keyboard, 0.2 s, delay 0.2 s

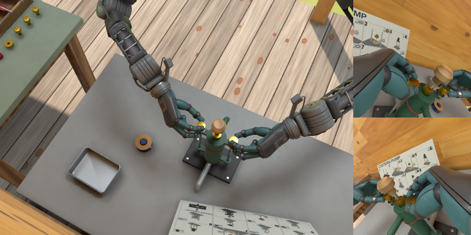R 44 942 445, 87 46 -18, -20 -1 -98, 16, tips 16 38 123, 24 65 124, 6 73 125, -10 43 56. L 151 941 393, -82 47 33, 38 1 92, 16, tips 15 -40 123, 25 -67 125, 7 -73 125, -10 -42 57. Base. Camera 1174, -2 90 44, 100 3 0

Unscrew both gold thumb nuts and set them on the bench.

R> a2 f1 s1 q8 x15 L> a1 w1 q7 x15
